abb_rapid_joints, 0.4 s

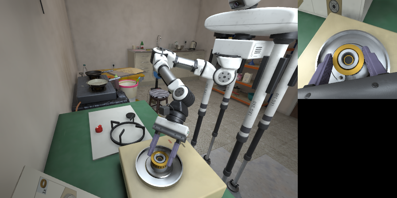R joints 45 102 -99 126 -130 51 70, 754 195 117, 63 36 -69, 51 -86 1, 57. Torso joints 608. Base. Camera 937 440 471, -43 -79 -44, -88 47 3
MoveAbsJ [44.6,102.0,-99.2,125.7,-130.4,51.2,70.4], vmax, fine, tool0;
g_MoveTo 57.3;
Set_torso [607.8];
Set_base [0.0,0.0,0.0];

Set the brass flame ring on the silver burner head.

MoveAbsJ [44.5,102.2,-99.1,125.6,-130.1,51.3,70.2], vmax, fine, tool0;
g_MoveTo 71.3;
Set_base [-0.1,0.1,0.0];
